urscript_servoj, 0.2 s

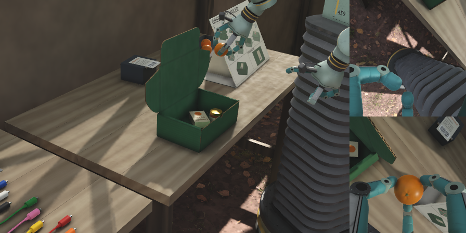R joints 101 38 -113 130 -155 116 4, 462 -239 988, 38 -36 -85, -64 -77 3, 45, tips 0 -29 146, 28 16 146, -27 16 146. L joints 86 58 -99 131 -116 68 -26, 385 160 951, 7 -40 -91, 16 -90 41, 84, tips 0 112 126, 16 -9 108, -16 -10 108. Torso joints 408. Base. Camera 1333 1066 1539, -41 -78 -48, -89 44 5
servoj([1.7605, 0.6651, -1.9716, 2.2715, -2.7062, 2.0308, 0.0710]) # right
rq_move(173) # right
set_thumb([0.000, -0.029, 0.146]) # right
set_index([0.028, 0.016, 0.146]) # right
set_middle([-0.027, 0.016, 0.146]) # right
servoj([1.5025, 1.0105, -1.7305, 2.2840, -2.0208, 1.1876, -0.4475]) # left
rq_move(105) # left
set_thumb([0.000, 0.112, 0.126]) # left
set_index([0.016, -0.009, 0.108]) # left
set_middle([-0.016, -0.010, 0.108]) # left
set_torso([0.408])
set_base([0.000, 0.000, 0.0000])

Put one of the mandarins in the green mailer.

servoj([1.7625, 0.5079, -1.9947, 2.2303, -2.6991, 1.9973, 0.0085]) # right
rq_move(200) # right
set_thumb([0.000, -0.020, 0.143]) # right
set_index([0.015, 0.009, 0.142]) # right
set_middle([-0.015, 0.010, 0.142]) # right
servoj([1.5079, 1.0116, -1.7281, 2.2860, -2.0154, 1.1914, -0.4486]) # left
rq_move(104) # left
set_thumb([0.000, 0.113, 0.127]) # left
set_index([0.016, -0.010, 0.108]) # left
set_middle([-0.017, -0.009, 0.108]) # left
set_torso([0.406])
